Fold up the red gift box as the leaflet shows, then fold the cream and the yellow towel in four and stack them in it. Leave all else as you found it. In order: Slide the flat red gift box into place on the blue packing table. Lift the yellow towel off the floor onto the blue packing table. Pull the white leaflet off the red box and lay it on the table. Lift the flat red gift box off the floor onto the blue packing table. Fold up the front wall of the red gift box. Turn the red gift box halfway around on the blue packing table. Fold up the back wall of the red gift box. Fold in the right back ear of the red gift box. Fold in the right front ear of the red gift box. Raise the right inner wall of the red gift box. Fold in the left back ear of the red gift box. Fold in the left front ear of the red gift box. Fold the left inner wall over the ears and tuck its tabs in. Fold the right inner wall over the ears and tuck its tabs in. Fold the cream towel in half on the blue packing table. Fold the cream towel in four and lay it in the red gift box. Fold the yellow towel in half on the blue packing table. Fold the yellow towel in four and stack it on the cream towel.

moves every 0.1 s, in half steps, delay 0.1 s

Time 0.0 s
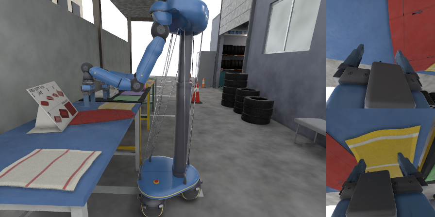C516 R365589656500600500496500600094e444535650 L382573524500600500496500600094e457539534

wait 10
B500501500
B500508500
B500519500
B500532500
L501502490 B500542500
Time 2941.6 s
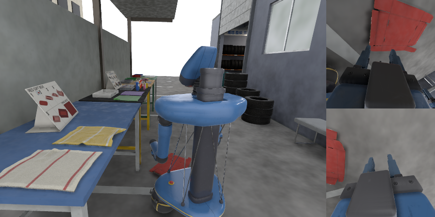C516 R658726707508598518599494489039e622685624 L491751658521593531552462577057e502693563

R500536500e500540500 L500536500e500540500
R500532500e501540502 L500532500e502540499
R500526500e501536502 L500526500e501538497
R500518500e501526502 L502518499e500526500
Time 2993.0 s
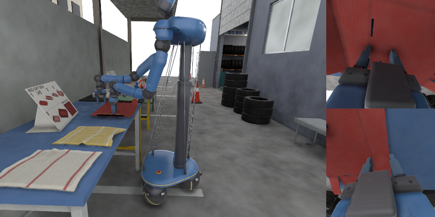C516 R359601636509600500400509496049e429534659 L397609604500600500497500600057e472561579

R494530480
R499526484
R501520487
R499514491
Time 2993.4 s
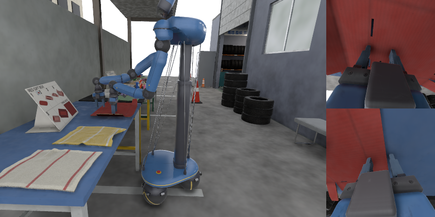C516 R358607632509600500400509496049e427530656 L397609604500600500497500600057e472561579

R498508497
hold
R497502499
hold
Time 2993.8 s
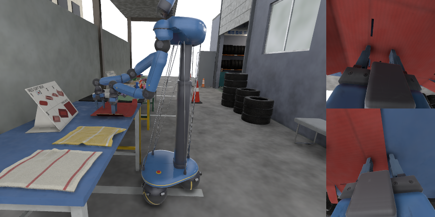C516 R358608632509600500400509496049e426530656 L397609604500600500497500600057e472561579

hold
hold
R500504500
R503506501
R504506500
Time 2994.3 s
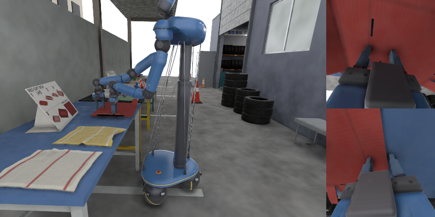C516 R359609632509600500400509496049e427531656 L397609604500600500497500600057e472561579

R504504500
R506502501
R506502501
R504502500
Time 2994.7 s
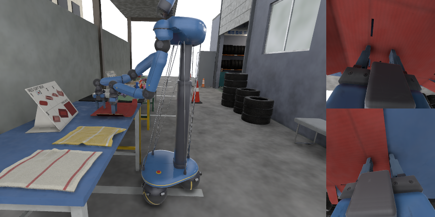C516 R360609632509600500400509496050e429533657 L397609604500600500497500600057e472561579

R506504498
R509504499
R510504501
R497502499500500500500
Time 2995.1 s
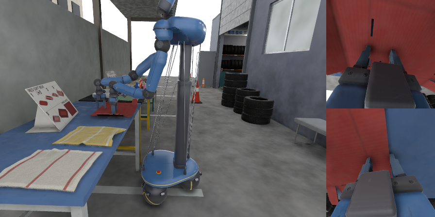C516 R361609632507600500400507496051e430535657 L397609604500600500497500600057e472561579

R496502500501500497500
R497500499501500497500
hold
hold
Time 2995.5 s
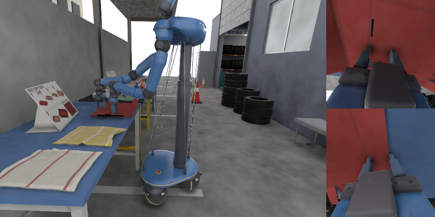C516 R361609632508600500400508496049e429534657 L398609604500600500497500600057e472561579

R498502501
R498504501
R498506501
R498506501501500497500
R501504502
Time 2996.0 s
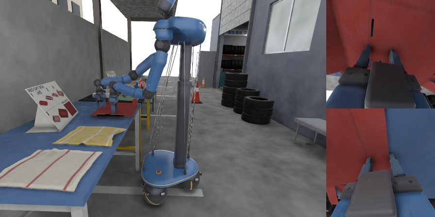C516 R361609632508600500400508496050e429534657 L398609604500600500497500600057e472561579

R506504501
R510504501
R513504501
R513504501
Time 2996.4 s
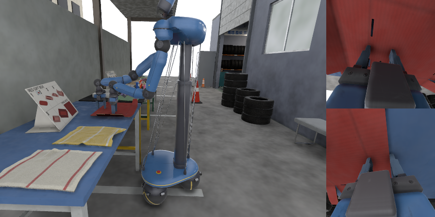C516 R361609632508600500400508496052e431535657 L398609604500600500497500600056e473561579

R513504499
R511502498
hold
R510498496
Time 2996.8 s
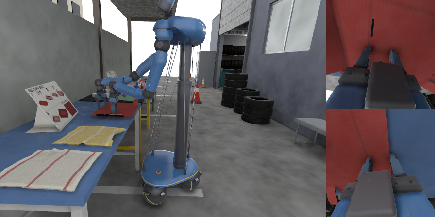C516 R362609632507600500400507497052e432536657 L398609604500600500497500600056e473561579

R511494498
R511490498
R511490498
R511488495
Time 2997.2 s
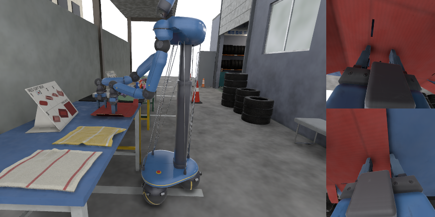C516 R362607633507600501400507497052e433537658 L398609604500600500497500600057e473561579

R512486497
R512486497
R504482500 L499514498
R503482501 L499516498
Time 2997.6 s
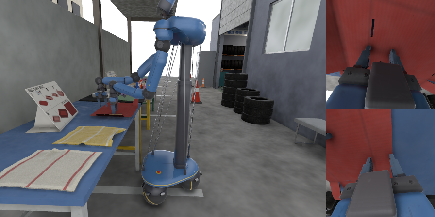C516 R365603632509600501400509496049e434539658 L398609604500600500497500600056e473561579

R504484500
R507486500 L499518498
R509486499
R507486500
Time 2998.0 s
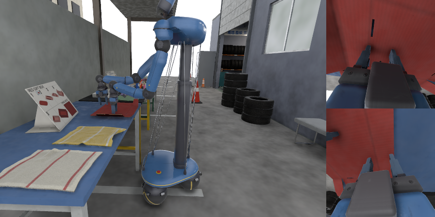C516 R366599632509600500400509496049e436541658 L398609604500600500497500600056e472561579

R507488500
hold
R499500498
hold
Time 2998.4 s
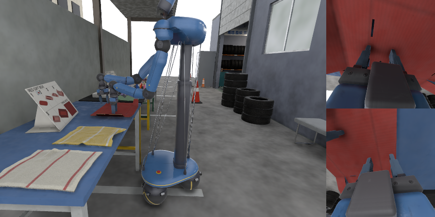C516 R368597632509600500400509496049e438542659 L398609604500600500497500600056e472561579

hold
R496502509500500500528
R494504520
R491504531
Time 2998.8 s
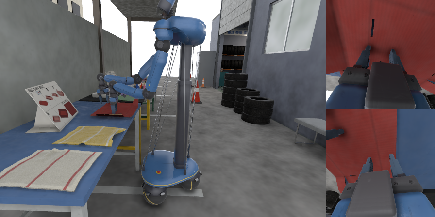C516 R368597634509600500400509496049e438543660 L398609604500600500497500600056e472561579

R489504542499502503500
R488504555
R487506562501502502500
R487506565501502502500
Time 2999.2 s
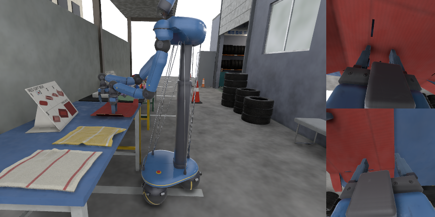C516 R366597646507600500400507497077e439545665 L398609604500600500497500600056e472561579

R487506565499502503500
R487504565500502504500
R487506565
R487508565501500502500
